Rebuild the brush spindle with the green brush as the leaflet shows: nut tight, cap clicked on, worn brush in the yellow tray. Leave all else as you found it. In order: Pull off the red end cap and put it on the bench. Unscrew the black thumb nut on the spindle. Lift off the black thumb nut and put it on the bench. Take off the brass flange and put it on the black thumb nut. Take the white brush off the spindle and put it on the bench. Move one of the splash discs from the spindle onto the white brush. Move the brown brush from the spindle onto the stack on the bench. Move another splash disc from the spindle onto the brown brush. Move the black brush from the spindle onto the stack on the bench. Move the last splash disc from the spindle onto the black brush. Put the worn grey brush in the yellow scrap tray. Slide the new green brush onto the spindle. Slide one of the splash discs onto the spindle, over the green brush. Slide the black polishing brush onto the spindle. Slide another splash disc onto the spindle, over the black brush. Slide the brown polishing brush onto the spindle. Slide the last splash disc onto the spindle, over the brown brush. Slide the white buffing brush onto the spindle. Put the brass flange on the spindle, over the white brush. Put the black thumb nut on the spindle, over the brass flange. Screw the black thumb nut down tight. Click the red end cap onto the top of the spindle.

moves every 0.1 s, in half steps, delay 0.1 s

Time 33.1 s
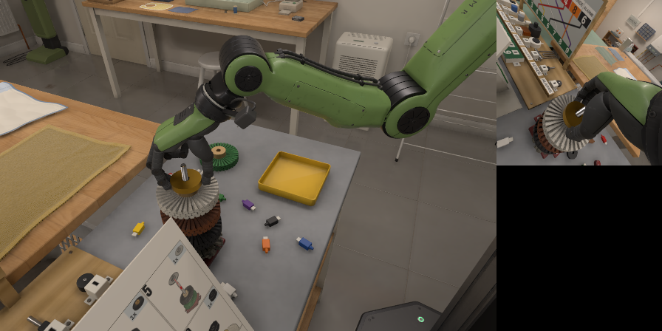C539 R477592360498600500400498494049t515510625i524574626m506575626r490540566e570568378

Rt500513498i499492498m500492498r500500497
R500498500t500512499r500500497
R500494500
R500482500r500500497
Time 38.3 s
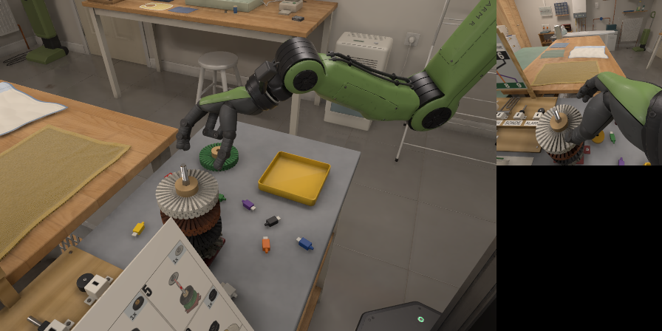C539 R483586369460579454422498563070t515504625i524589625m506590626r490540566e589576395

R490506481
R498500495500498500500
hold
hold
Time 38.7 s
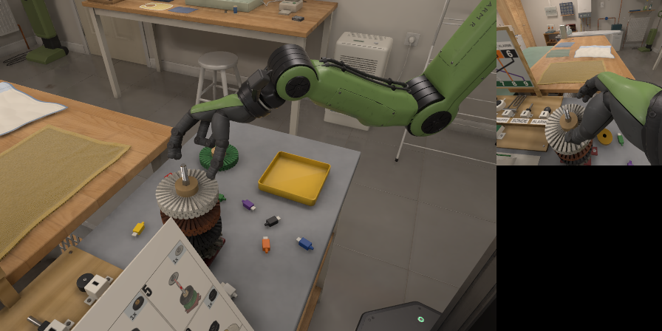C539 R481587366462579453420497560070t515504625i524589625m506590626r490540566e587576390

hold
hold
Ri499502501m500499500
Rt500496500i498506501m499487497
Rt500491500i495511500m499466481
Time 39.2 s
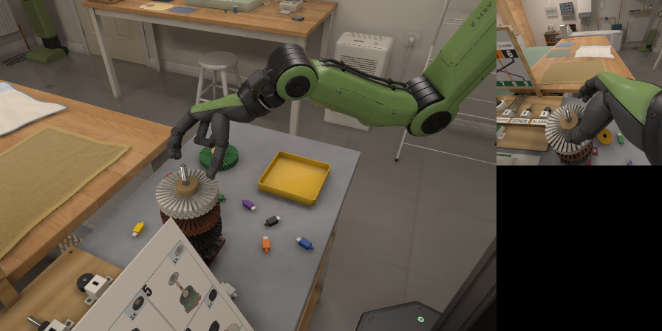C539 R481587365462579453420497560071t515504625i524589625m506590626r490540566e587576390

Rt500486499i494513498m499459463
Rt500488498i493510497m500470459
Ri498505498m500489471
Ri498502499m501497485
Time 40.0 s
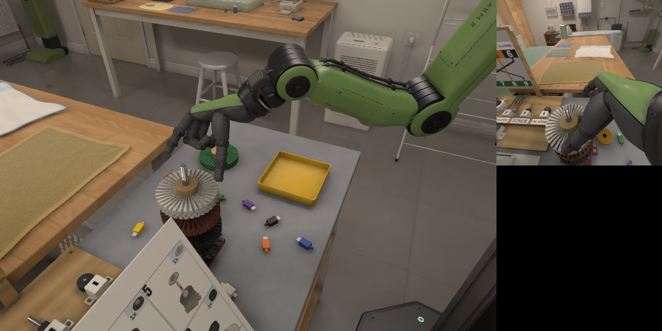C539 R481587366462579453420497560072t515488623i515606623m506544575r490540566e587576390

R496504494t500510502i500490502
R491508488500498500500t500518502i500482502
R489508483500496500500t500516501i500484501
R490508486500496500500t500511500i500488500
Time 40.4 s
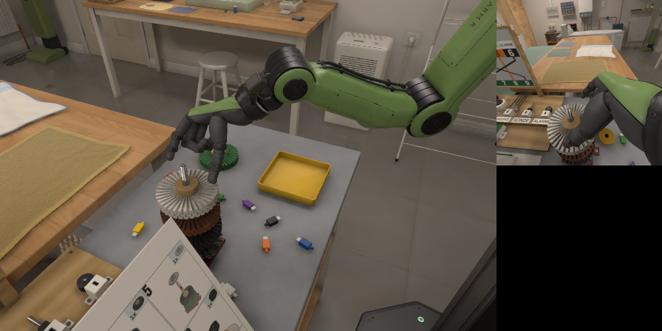C539 R479588364462579452420498560052t515500625i515592626m506543575r490540566e586576389

R491510488t500509500i500496500
R493512489500498500500i500495500
R494514492500498500500t500505500i500496500m500500499
R496516494500498500500t501512499i501487499m500500497r500500498
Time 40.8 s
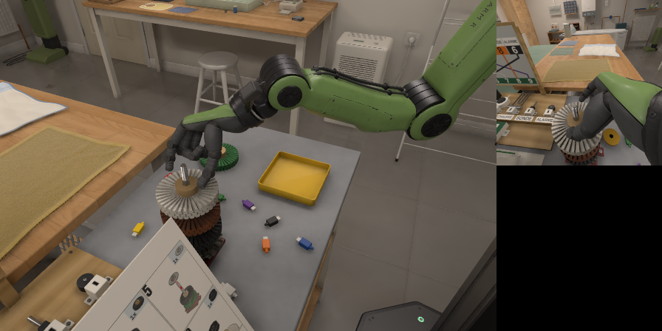C539 R478590361463579451418498558037t515511625i515584625m506543575r490540566e585575387

R497516497t500502500i500496500m500500499r500499500
R501518498t500498500i500502500m500500501r500500501
R502516501
R500514500
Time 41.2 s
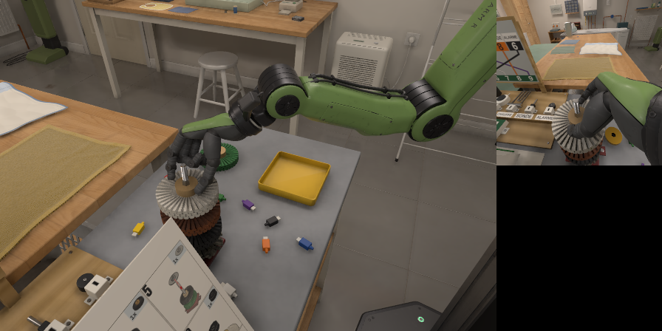C539 R477594361464579451418498557034t515513625i515581625m506543574r490540566e586576386

R500508500
R500506500
Rt498499500
hold
Rt498504500i500496500
R499502502t498505500i499495500
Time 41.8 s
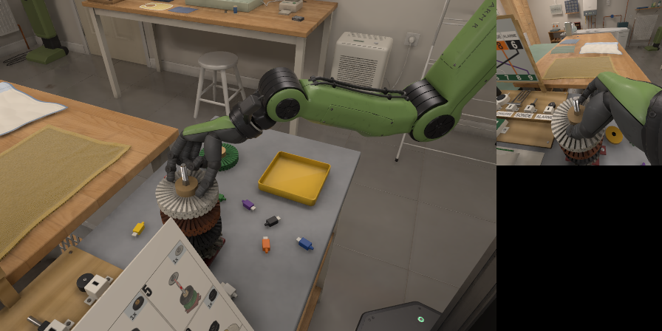C539 R477595361464579451418498557034t517513624i515582625m506543574r490540566e586576386

R499500502
Rt499504500i500495500
R499500502t499504500i500495500
Rt499504500i500495500
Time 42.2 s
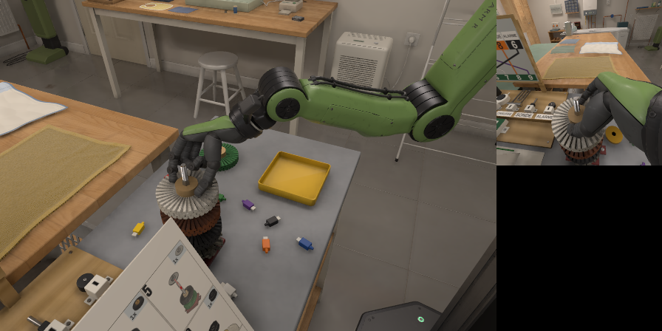C539 R477595361464579451418498557028t516517625i515576625m506543574r490540566e586576386

Rt499504500i500495500
Rt499505500i500495500
Rt499505500i500499500
Rt499502499i500498499
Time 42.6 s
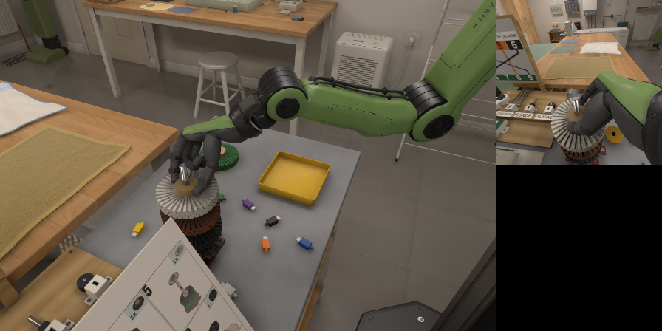C539 R477595361464579451418498557022t516520625i515572626m506543574r490540566e586576386

Rt499507498i501492498m500500499r500500498
Rt500511497i502487497m500500497r500500497
Rt500511498r500500497
Rt499505499i500495499m500500497r500500497
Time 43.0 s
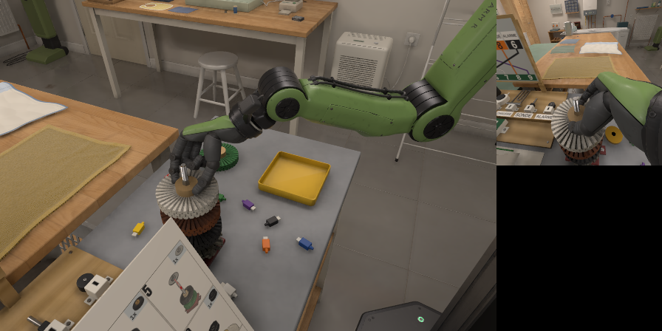C539 R477595361464579451418498557021t516521624i515570625m506544572r490541564e586576386

R500498500m500500497r500500497
R500494500m500500497r500500497
R500482500m500500497r500500497
R500466500
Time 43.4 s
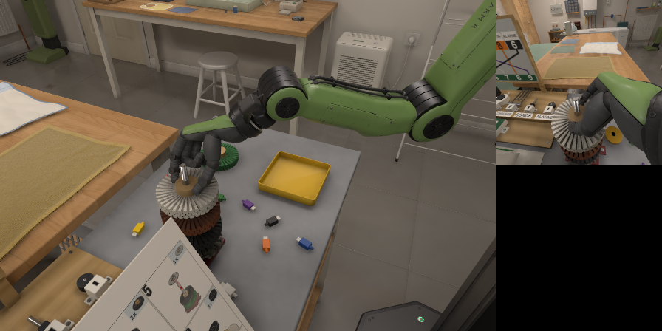C539 R477594361464579451418498557021t515521624i515571625m507544569r490541560e586576386

R500444500t501506499m500501498r500501499
R500424500500502500500
R500416500500502500500i501494499
R500420500500502500500t500508499i501492499m500500499r500501499
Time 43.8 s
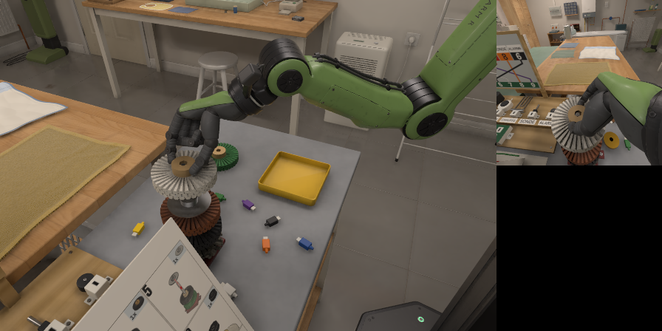C539 R477581361463579452419498558022t516521624i515571625m507545566r490541559e583574386

R505436498t501509499i502491499m500500498r500501498
R511452493t501511498i502490498m500500497
R531476484500496500500t501512498i502489498r500501498
R554496473500490500500t501513497i501487497
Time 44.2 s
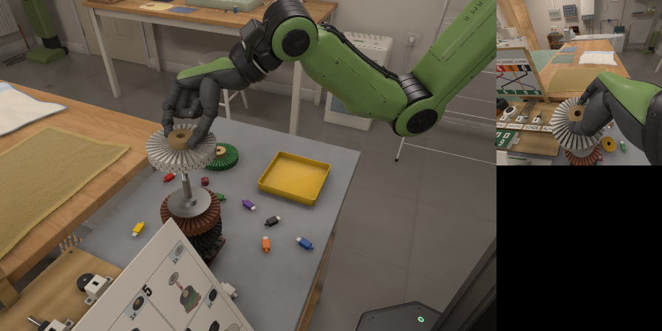C539 R480568360463579452419497558021t515521624i516570625m507545564r490543557e579573385

R579522462500486500500
R593538454500484500500t501513498
R593552454498482499500
R585562458500484500500
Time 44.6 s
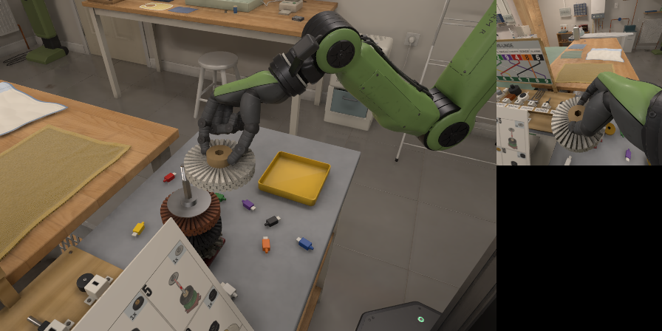C539 R499576351469579448413498549021t515521624i515570625m507545563r490543556e596579380

R568578465500488500500
R550590473498492499500
R535594480498494499500
R526594486
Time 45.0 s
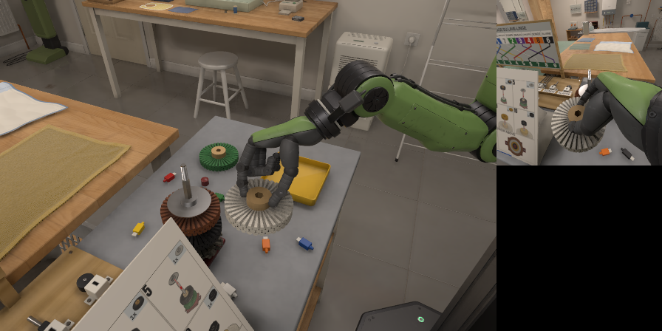C539 R510594346472579445409498542021t516522624i515570625m507545563r490543556e615581376

R519592490500498500500t501508498i501492498m500501499
R513588494t501505499i501495499m500501500
R510586495t501506499i501494499m500500501r500499501
R508584496t501508499i501492499
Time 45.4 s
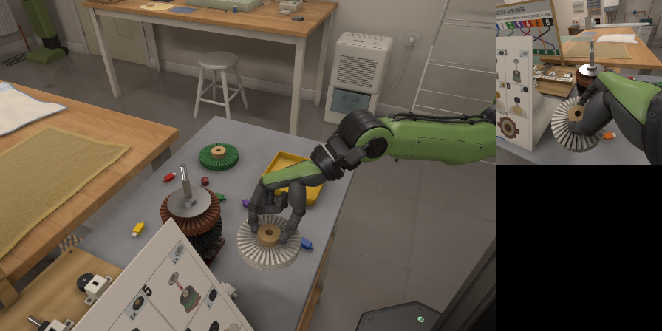C539 R513611344473579445409498542022t516521624i515571625m507545563r490543556e621581376

R504580499t501507499i501493499
R502576501t501508499i501492499
R500570500t501510498i501491498m500500499r500501499
R501562503t501511498i502489498
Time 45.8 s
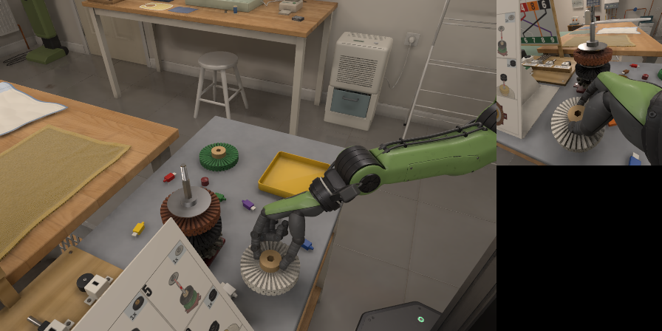C539 R514628343473579445409498542022t516521624i515571625m507545564r490542557e621580376

R501542503t501512498i502488497
R499524502t501511498i502489498
R499510502t501506499i501493499
Rt500505499i500495499m500500501r500499501
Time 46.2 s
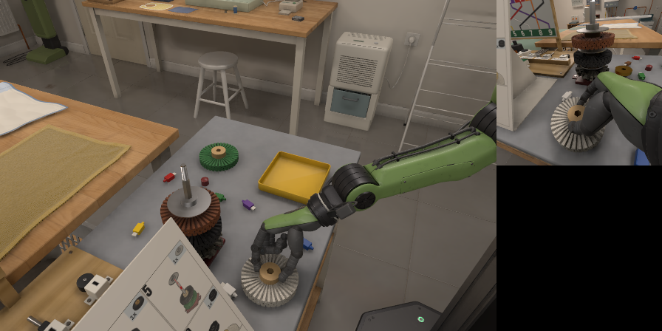C539 R514636344472579445409497542021t516521624i515571625m507545563r490543556e619581376

Rm500500502
Rr500499502
hold
hold
R500500500t500503500i501497500
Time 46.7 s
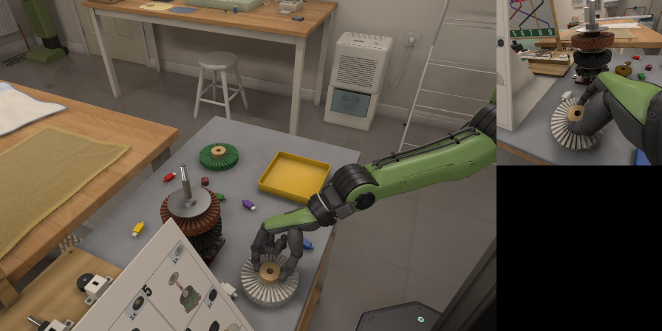C539 R514636344473579445409498542022t517521624i515571626m507545565r490542558e619581376

Rt500499500i500499500r500500499
R500498500t500498500i500501500
R500496500t500497500i500503500
R500484500t500497500i500504500
R500470500t500494500i500508500m500499502r500499502
R498444499t499495500m500499505r500499505
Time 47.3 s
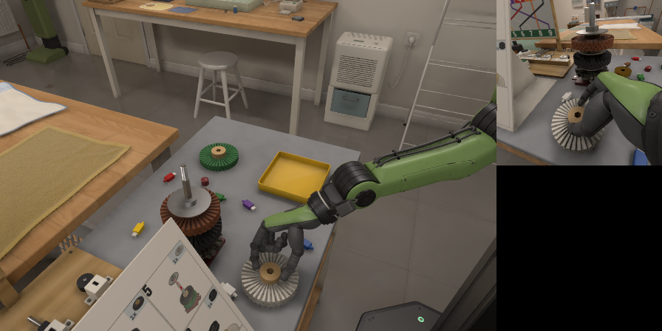C539 R514633344473579445409498542029t516516624i515576626m507544565r490542558e620581376

R497420501t499497500m500499507r500499506
R496404505m500500506r500499506
R491398507500502500500m500500504
R482394515
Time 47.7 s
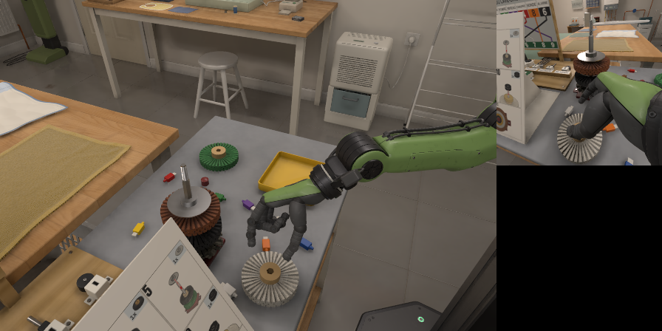C539 R513614345472579445409498542034t516513624i515580626m507544573r490540565e621581377

R474396525500506500500r500500501
R461412539500510500500m500500501
R447432553500514500500
R433460570500520500500
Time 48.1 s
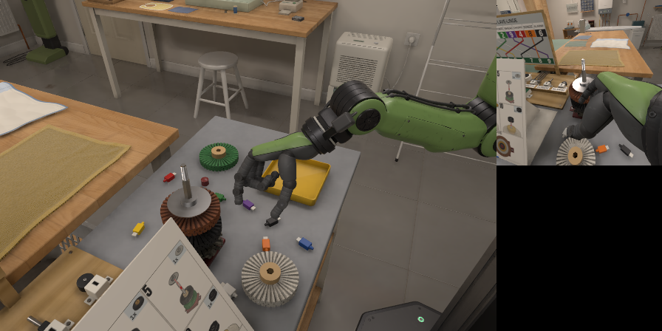C539 R505595353469579447413498548034t516513624i515580626m507543574r490540566e611581383

R421484578500522500500
R417500572500520500500
R419504554500516500500
R429508520502506501500
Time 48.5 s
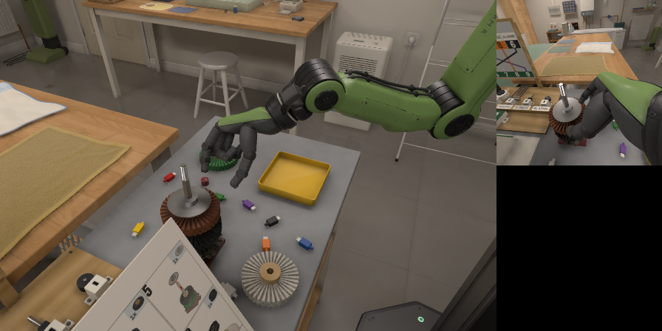C539 R490593366462579452420498559034t516513624i515580626m507544574r490540566e599579392

R443512486502498501500
R458522468500492500500
R470532464500492500500
R485534478500494500500
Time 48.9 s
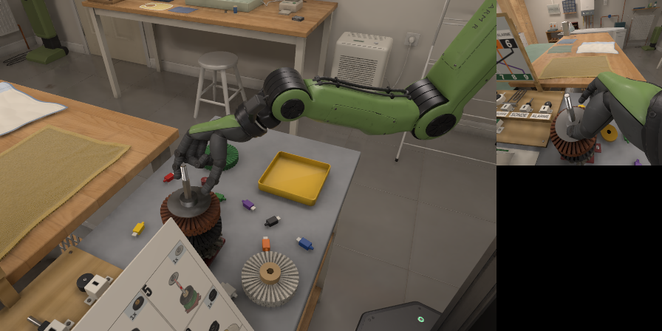C539 R479597363463579451419498558034t516513624i515580626m507544574r490540566e588576389

R494528494
R499518502
hold
hold
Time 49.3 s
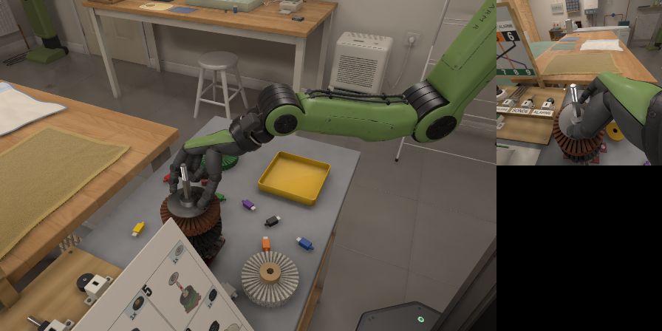C539 R477602361464579451418498556034t516513624i515580626m507544574r490540566e587576386

hold
R500502500t499505500i500495500
hold
Ri500495500
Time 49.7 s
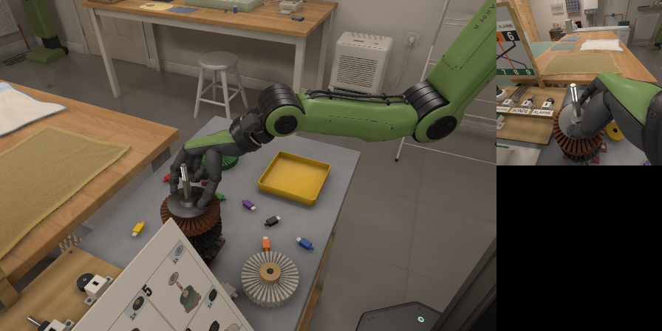C539 R477602361464579451418498557029t516516624i515577626m507544574r490540566e587576386

Rt499504500i500494500
Rt499504500i500494500
Rt499504500i500494500
R500502500t499505500i500494500
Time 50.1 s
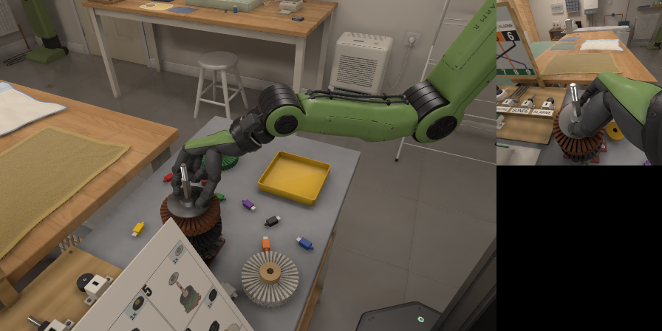C539 R477602361464579451418498557022t516520625i515570626m507544574r490540566e587576386

Rt499505500i500494500
Rt499505500i500494500
Rt499506500i500499500
Rt499506499i500499499
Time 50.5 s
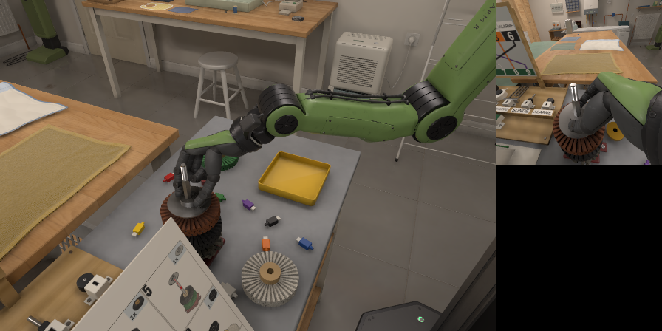C539 R477602361464579451418498556017t516523625i515567626m507544574r490540566e587576386

Rt499504499i501493498
Rt500507498i502487497m500500498r500500498
Rt500511497i503483496m500500497r500500497
Rt500512497i502485496m500500497
R500498500m500500497r500500497
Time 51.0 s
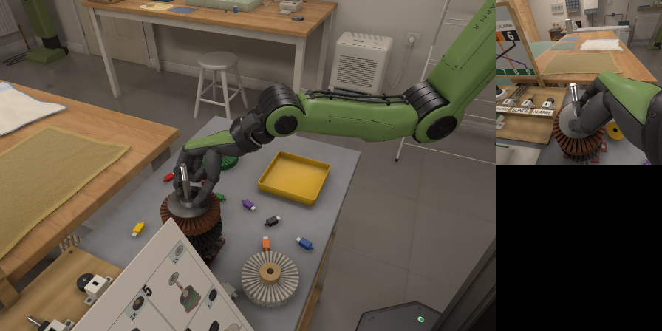C539 R477602361464579451418498557015t516524625i515566626m507544573r490540564e587576386

R500494500m500500497r500500497
R500484500
R500468500t500509498i502490497m500500497r500500497
R503446499t500506499i501493499m500500497
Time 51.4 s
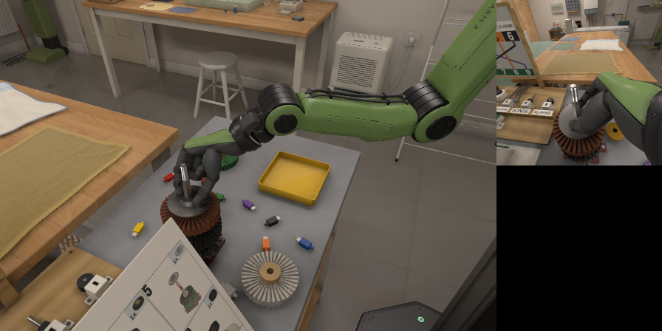C539 R477600361464579451418498557015t516524624i515565626m507544569r490540560e587576386

R503426499500502500500m500500497r500501499
R500416500t500507499i501491498r500502500
R501414498500502500500t500508498i501489497r500502499
R501424498500502500500t501510498m500501498
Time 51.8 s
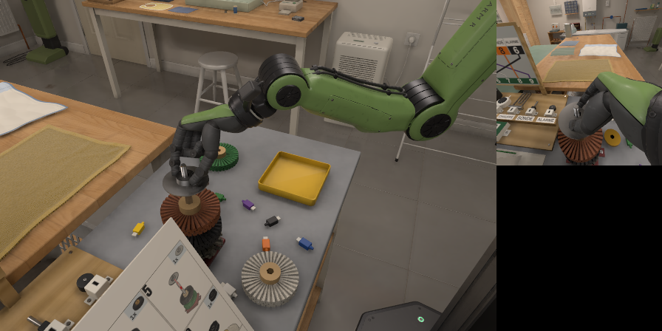C539 R477587361463579451418498558016t516524625i515566626m507544566r490541559e584575386

R503440499t501512498i502489497r499501498
R511462493t501508498i501493498
R524482487500496500500t501507499m500500501r500500501
R544512477500492500500
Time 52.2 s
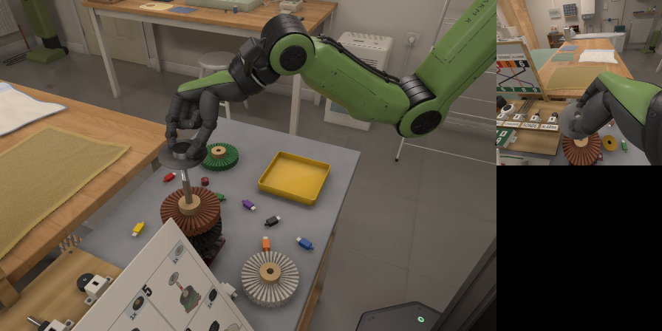C539 R479574360463579452419498558016t515524624i515565626m507545564r489543557e581574385

R561540471500490500500m500499502r500499502
R574562465500486500500i501493499
R580574460500486500500
R582580459498486499500
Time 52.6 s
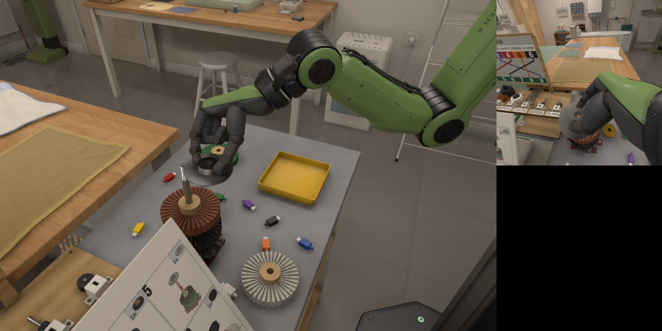C539 R490581355467579449415497552016t516523625i515565626m507544566r490542559e592578383

R578582460500486500500
R567586466500490500500
R554590473500492500500
R540592478
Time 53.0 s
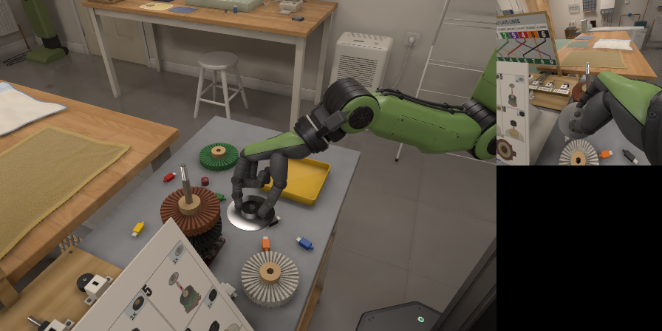C539 R507599348472579446410498544016t516524625i515566626m507544566r490542559e613581378

R529590485
R518586491500500500500
R510580495500500500500
R506572496
